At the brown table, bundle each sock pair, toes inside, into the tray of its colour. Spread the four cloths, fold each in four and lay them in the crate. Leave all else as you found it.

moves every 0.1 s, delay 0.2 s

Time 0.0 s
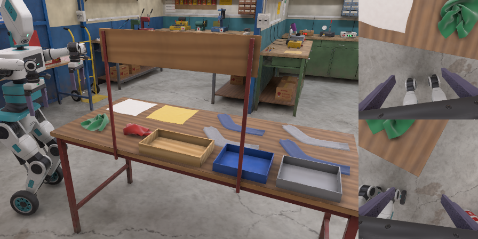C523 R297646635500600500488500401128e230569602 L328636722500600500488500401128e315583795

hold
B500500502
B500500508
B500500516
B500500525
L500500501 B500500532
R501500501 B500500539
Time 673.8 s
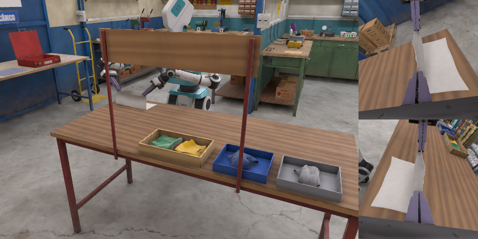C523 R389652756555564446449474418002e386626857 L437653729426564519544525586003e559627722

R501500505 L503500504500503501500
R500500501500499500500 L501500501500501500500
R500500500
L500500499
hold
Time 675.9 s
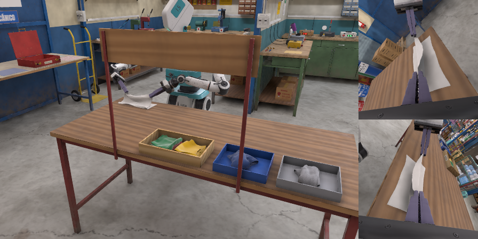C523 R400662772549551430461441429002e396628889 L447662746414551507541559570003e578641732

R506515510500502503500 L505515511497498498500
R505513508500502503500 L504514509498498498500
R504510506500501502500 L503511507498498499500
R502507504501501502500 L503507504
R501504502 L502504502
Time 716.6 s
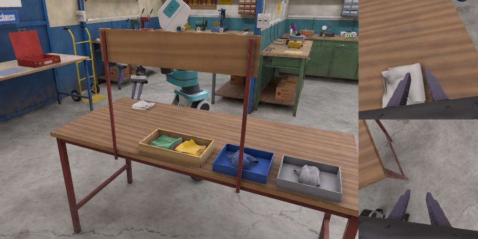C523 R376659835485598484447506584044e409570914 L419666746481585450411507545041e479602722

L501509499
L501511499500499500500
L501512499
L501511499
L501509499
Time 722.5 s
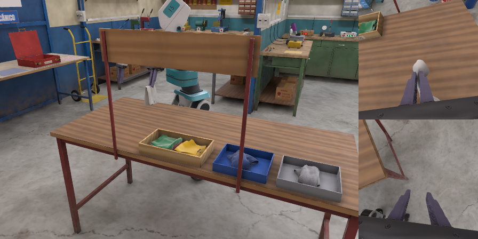C523 R376659835485598484447506584044e409570914 L452635721481583448411507544008e515576702

L517495473
L514496476499499500500
L510498482
L507499487
L504500493499500500500
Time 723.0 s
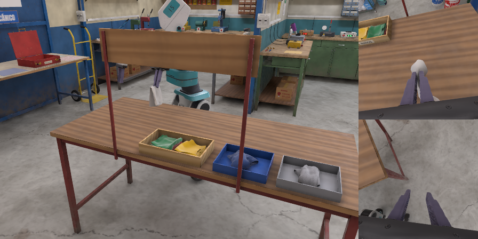C523 R376659835485598484447506584044e409570914 L461633707481582447410507543008e534579699

hold
hold
L500500500
hold
hold
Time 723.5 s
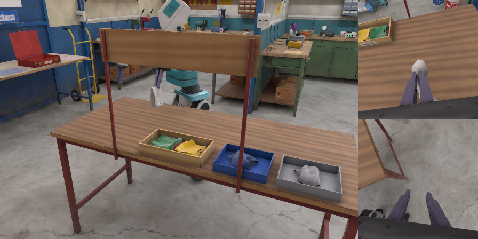C523 R376659835485598484447506584044e409570914 L462632704481582446410507543008e538580699

hold
hold
hold
hold
hold
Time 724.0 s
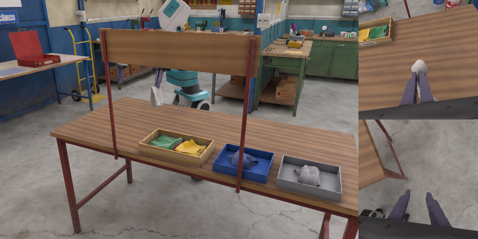C523 R376659835485598484447506584044e409570914 L462632704481582446410507543008e538580699

hold
B503500500
B513500500
B528500500
B542500500
B550500500
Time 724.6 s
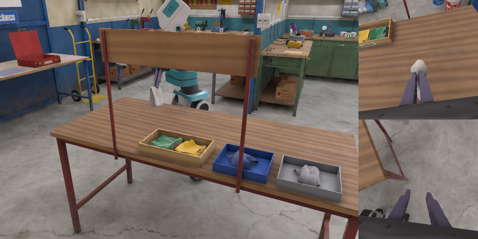C523 R373658834485598484447506584044e407570913 L460632702481582446410507543008e536580698

B550500500
B543500500
B530500500
B514500500
hold
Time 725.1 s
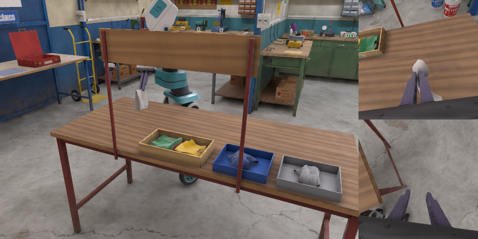C523 R351659820485598484447506584044e386570900 L437633689481582446410508543008e514580685

hold
hold
hold
hold
hold
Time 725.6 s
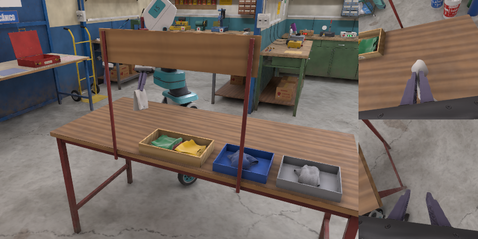C523 R350659819485598484447506584044e383570898 L436632688481582446410507543008e511580683

hold
hold
hold
hold
hold
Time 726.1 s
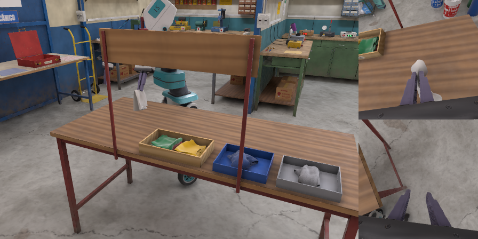C523 R350659819485598484447506584044e383570898 L436632688481582446410507543008e511580683

hold
hold
hold
hold
hold
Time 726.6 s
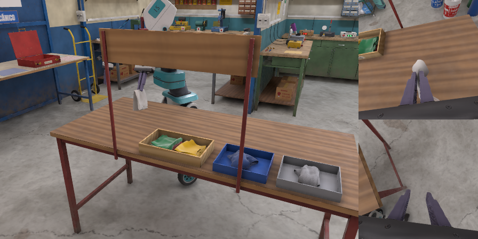C523 R350659819485598484447506584044e383570898 L436632688481582446410507543008e511580683

hold
hold
hold
hold
hold
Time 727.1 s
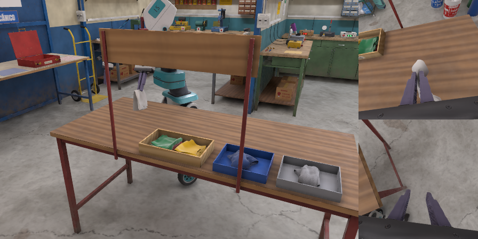C523 R350659819485598484447506584044e383570898 L436632688481582446410507543008e511580683

hold
hold
hold
hold
hold
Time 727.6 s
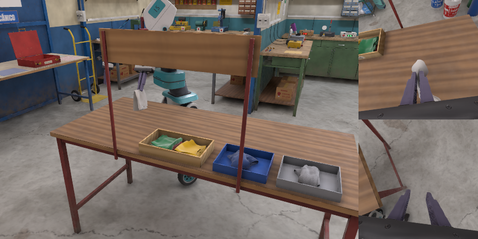C523 R350659819485598484447506584044e383570898 L436632688481582446410507543008e511580683

hold
hold
hold
hold
hold
hold
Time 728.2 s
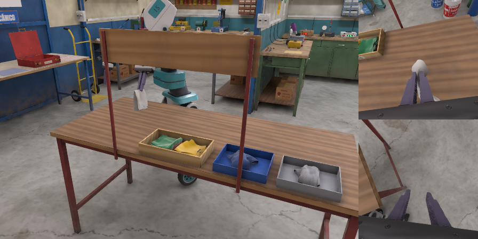C523 R350659819485598484447506584044e383570898 L436632688481582446410507543008e511580683

hold
hold
hold
hold
L504499496
L509499491
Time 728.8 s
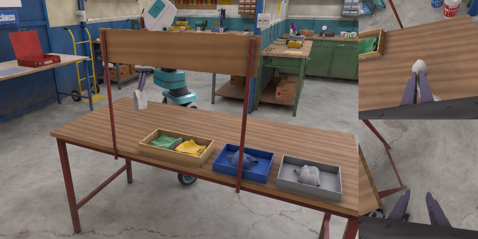C523 R350659819485598484447506584044e383570898 L436632688481582446410507543008e511580683

L515498485499500499500
L520497480
L524496475499500498500
L526497472498500498500
L527497470498500498500
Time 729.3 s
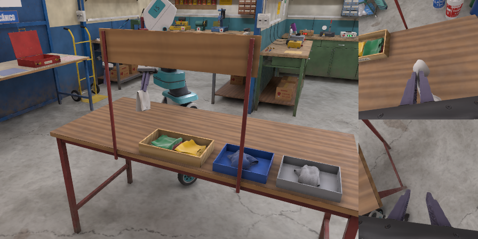C523 R350659819485598484447506584044e383570898 L444631680482582445410509543008e520583683

L527496470
L526496470498500499500
L526497470498500498500
L526497470498500498500
L525497470498500498500
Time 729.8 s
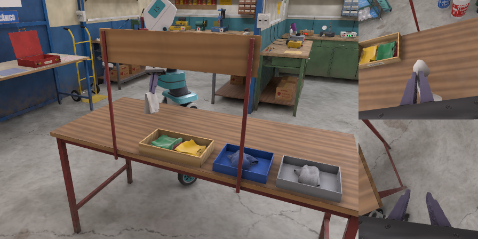C523 R350659819485598484447506584044e383570898 L458630664484581443411513543008e539591687

L526498470498499498500
L525498469498499498500
L525498469
L525498469498500499500e513511510
L525499469498500498500e511512509
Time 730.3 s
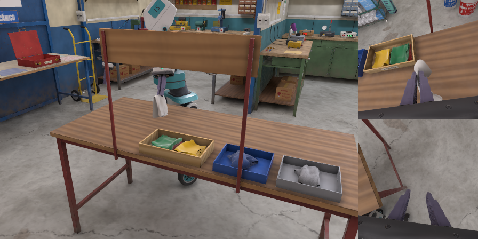C523 R350659819485598484447506584044e383570898 L472628646487580441411517542008e551597693

L524499469498500498500
L523499469498500498500
L524500469498500498500
L524499469498500498500
L525500469498500497500
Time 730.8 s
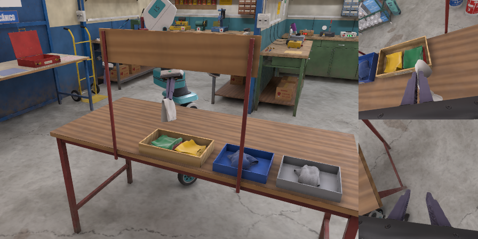C523 R350659819485598484447506584044e383570898 L486628629490578439412522542004e557601698

L525500468498500497500
L524499467497500497500
L524499467497500497500
L523500467498500497500
L522500467498500497500
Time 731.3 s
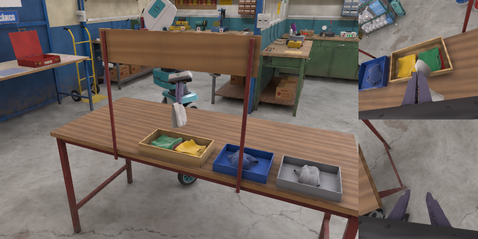C523 R350659819485598484447506584044e383570898 L499628610493577436413527542004e558601699

L521499467497500497500e492499494
L520499466
L519500466498499498500
L517500466497500497500
L515500465497500496500
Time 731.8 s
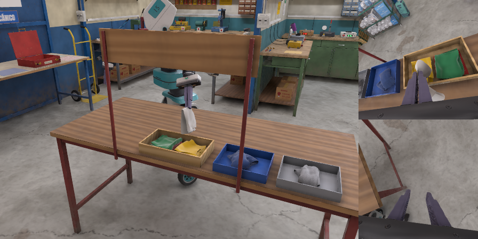C523 R350659819485598484447506584044e383570898 L511628591497575434415532541004e554599696

L513502464497500496500
L511504463497500496500
L509505466497500497500
L506505471497500497500
L504503477497500497500
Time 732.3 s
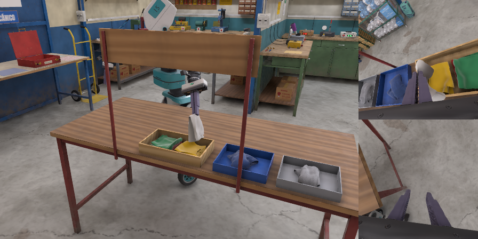C523 R350659819485598484447506584044e383570898 L519629572502572431417540540004e543594689

L502502484
L500501492
hold
L500499499499500500500
hold
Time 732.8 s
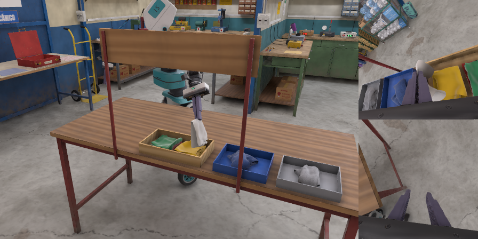C523 R350659819485598484447506584044e383570898 L521631563504570429419543539004e530591684

hold
hold
hold
hold
hold
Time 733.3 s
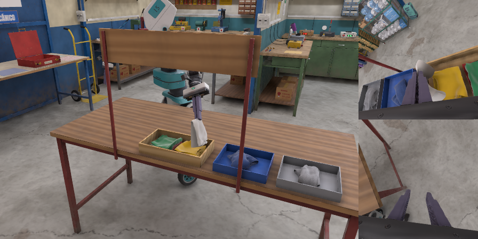C523 R350659819485598484447506584044e383570898 L521631562504570428419544538004e531591684

hold
hold
hold
hold
hold
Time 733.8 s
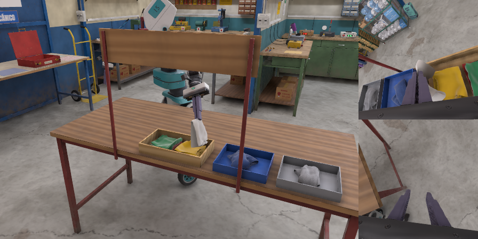C523 R350659819485598484447506584044e383570898 L521631562504570428419544538004e531591684

hold
L499503499
L498507497499501499500
L498511495498501499500
L498513494497501499500
L500513494496502498500
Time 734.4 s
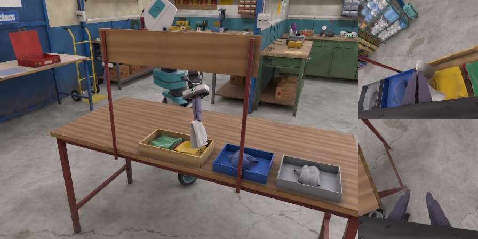C523 R350659819485598484447506584044e383570898 L520633562504569428419545538004e530591684

L504512495496502498500
L510510494497501497500
L514508494498500496500
L507511497
L499516500
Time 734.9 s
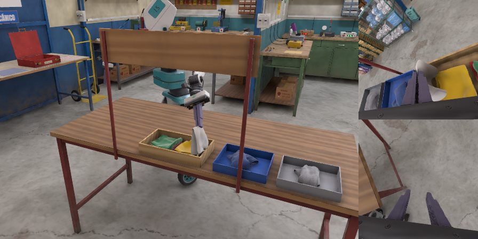C523 R350659819485598484447506584044e383570898 L523639558505564423422550537004e530594684

L491515503501499500500
L485512506502499500500
L483511507502500501500
Re500500500 L485512507e501497500
L486513507502499501500
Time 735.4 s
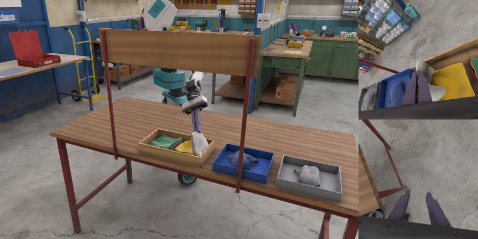C523 R350659819485598484447506584044e383570898 L519647559506565424422551537004e529596684

L485512506
L487512505502500501500
L490510505
L493507504501500501500
L495505503
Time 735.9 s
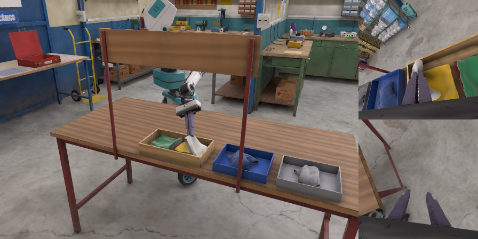C523 R350659819485598484447506584044e383570898 L512653563506567426421548538004e529596684

L497503501
hold
hold
hold
L498502501
L496504502
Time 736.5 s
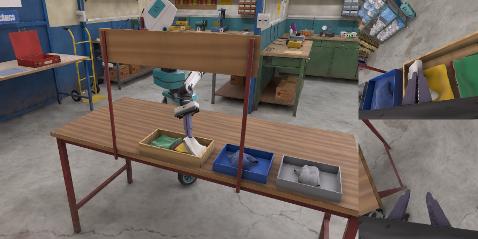C523 R350659819485598484447506584044e383570898 L510655564505568427421547538004e529596684

L493507504501499501500
L491509505
L489512505501499500500
L489514505502499500500
L488515506502499501500
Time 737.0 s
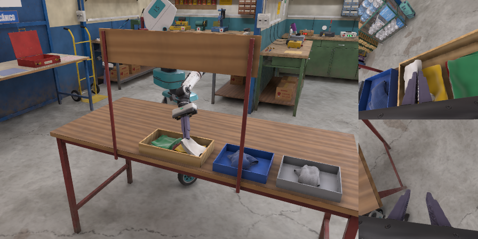C523 R350659819485598484447506584044e383570898 L507659565505568427420546538004e528597684

L489514506502499501500
L490513505
L491512505502500500500
L494509504
L496506502501500501500
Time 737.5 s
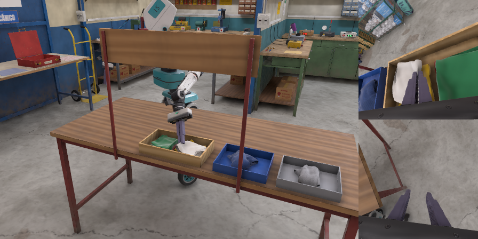C523 R350659819485598484447506584044e383570898 L501667568506571430419545538004e525598683

hold
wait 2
L500500500500500500515
L500499500
L499498501500499500518
L498497501
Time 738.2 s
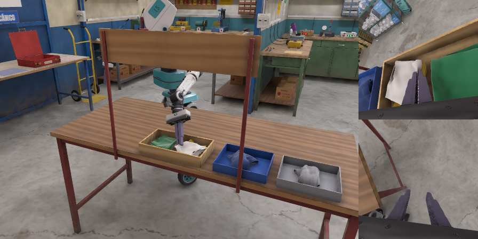C523 R350659819485598484447506584044e383570898 L499669569505572431419543539004e523599683

L499497501500500500504
L498497500
L498497501
L497495502
L496492504
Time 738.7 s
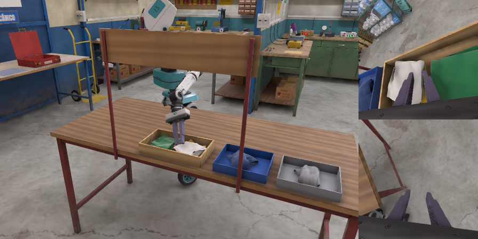C523 R350659819485598484447506584044e383570898 L498667570506572431418543538024e524599683

L494488507
L492484509
L494482509502502500500
L497481509505504501506
L500481509508505503500
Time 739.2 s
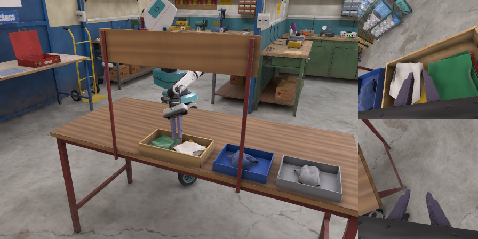C523 R350659819485598484447506584044e383570898 L495661573505572431419543539024e527596683

L501482509511507503510
L502483509512508503500
L502484509512509504513
L502486508511508503500
L502488506509507502500
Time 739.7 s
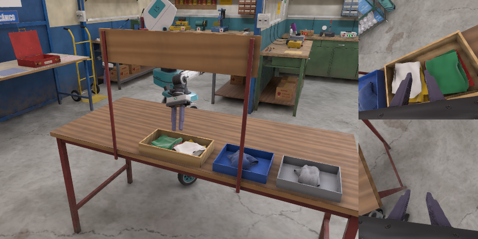C523 R350659819485598484447506584044e383570898 L496651578494583445423531555037e530593684

L502492504507505502500
L502495503505503501500
L501497502
L500499501501500500500
hold
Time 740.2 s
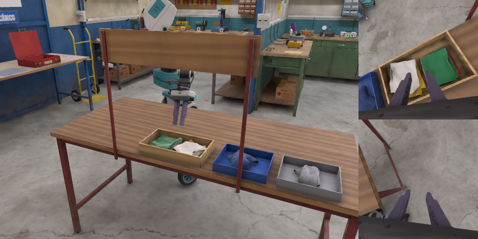C523 R350659819485598484447506584044e383570898 L497646581485590458428519567037e522591683

hold
R500500500500500500504 L499499505500500500505
R500500500500500500511 L498498511501501500514
L498496519502502500500
R500500500500500500522 L496496526502502499524
